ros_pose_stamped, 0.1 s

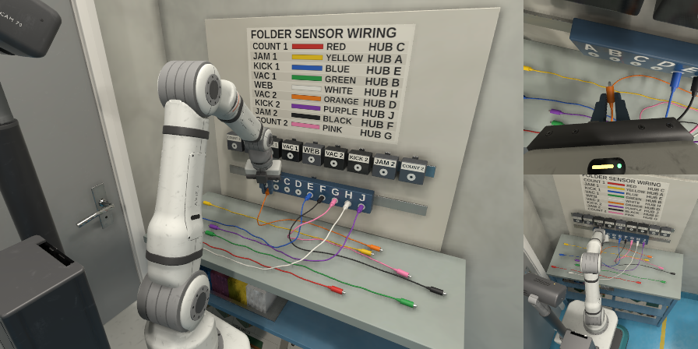R 577 134 150, 33 11 -94, 38 -92 3, 13. Base. Camera -228 -434 671, 73 53 -43, 58 -82 -3
pose: {position: {x: 0.5770, y: 0.1338, z: 0.1500}, orientation: {x: -0.965, y: -0.194, z: -0.176, w: 0.020}}
gripper: {position: 0.0134}
base: {forward: 0.0000, left: 0.0000, turn_left: 0.000}

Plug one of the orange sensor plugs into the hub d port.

pose: {position: {x: 0.5920, y: 0.0931, z: 0.1518}, orientation: {x: -0.978, y: -0.112, z: -0.175, w: 0.014}}
gripper: {position: 0.0000}
base: {forward: -0.0001, left: 0.0000, turn_left: 0.000}
